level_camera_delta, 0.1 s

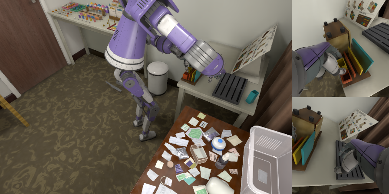R 411 737 823, 1 99 13, 81 -8 58, 44, tips 15 17 124, 24 76 125, 6 77 125, -10 40 66. L 287 772 975, 18 95 -26, -60 -10 -79, 32, tips 15 -24 124, 24 -70 125, 7 -70 125, -10 -43 55. Base. Camera 1590, -2 74 68, 100 3 0

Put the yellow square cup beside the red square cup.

R538493491505519499501t500499500i500500500m500500500r500501499 L500500500500500500507t500504500i500496500m500496500r500500500
